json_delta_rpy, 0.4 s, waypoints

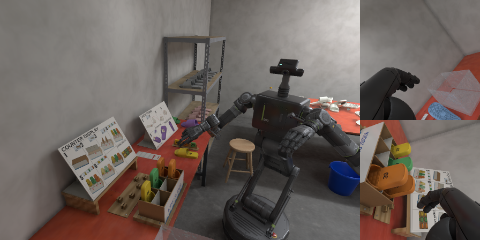R 574 -297 237, 30 -56 -77, 95 15 26, 76, tips 15 1 124, 24 92 125, 6 92 126, -10 40 66, -21 39 60. L 531 256 425, 57 -6 -82, -82 9 -57, 96, tips 15 12 123, 21 -106 124, 4 -106 125, -13 -107 122, -28 -104 102. Base. Camera 1338 489 867, -62 -67 -40, -74 67 2

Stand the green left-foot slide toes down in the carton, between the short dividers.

{"right": {"position": {"x": -93.8, "y": -111.2, "z": 46.2}, "rotation": {"roll": 14.6, "pitch": -2.0, "yaw": 0.2}, "thumb": {"thumb_x": 0.1, "thumb_y": 0.1, "thumb_z": 0.0}, "index": {"index_x": 0.2, "index_y": 0.2, "index_z": 0.1}, "ring": {"ring_x": -0.1, "ring_y": 0.2, "ring_z": -0.7}, "little": {"little_x": 0.2, "little_y": -0.1, "little_z": 0.0}}, "left": {"position": {"x": -0.3, "y": -1.0, "z": 0.5}}}
